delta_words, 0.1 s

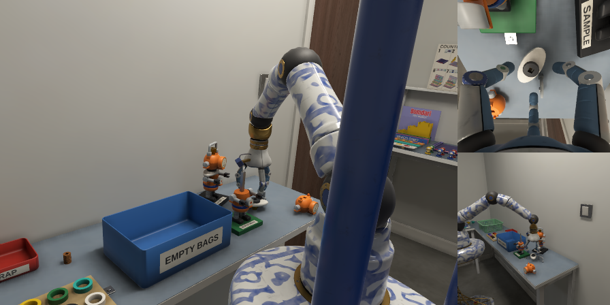R 118 435 1054, 1 100 0, -26 0 97, 71, tips 0 -44 147, 37 21 146, -37 21 146. Base. Camera 1305, 2 28 96, 100 -6 0

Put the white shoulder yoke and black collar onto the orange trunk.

R right 1 down 5 near 1 tipaway 0 open 1t500500500i500500500m500500500 B500500500
